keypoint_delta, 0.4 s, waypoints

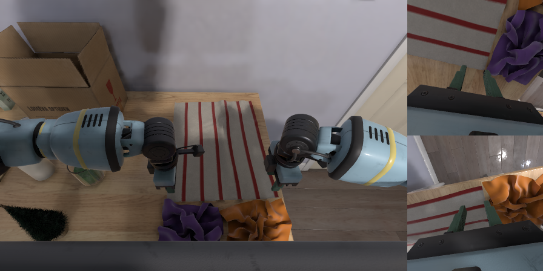R 206 541 264, 1 100 -1, 2 -1 -100, 41. L -95 543 259, 0 100 0, 3 0 -100, 40. Base. Head 0 51. Camera 1386, 0 78 62, 100 0 0

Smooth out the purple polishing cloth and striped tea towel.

R499538501500500495500498495 L500537500500500498500501498 B500500500
